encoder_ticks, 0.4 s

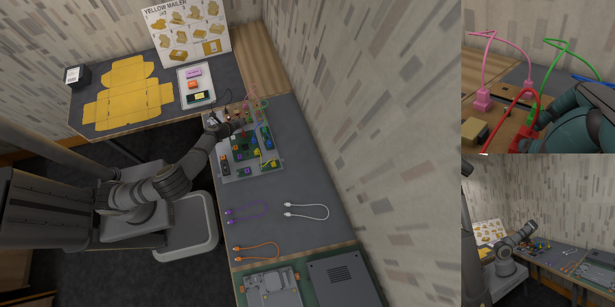R joints 15 62 53 102 30 -31 -25, 549 302 41, 14 59 -80, 99 -9 12, 0, tips 14 30 104, 14 47 105, 5 38 52. Torso joints 531. Base. Camera 490 -238 903, -2 41 -91, 97 -22 -12
2214,2759,2647,3212,2391,1693,1765,0,14,30,104,14,47,105,5,38,52,531,0,0,2048

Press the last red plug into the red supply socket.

2188,2763,2624,3188,2414,1719,1745,0,14,58,89,20,14,84,5,38,53,530,0,0,2048
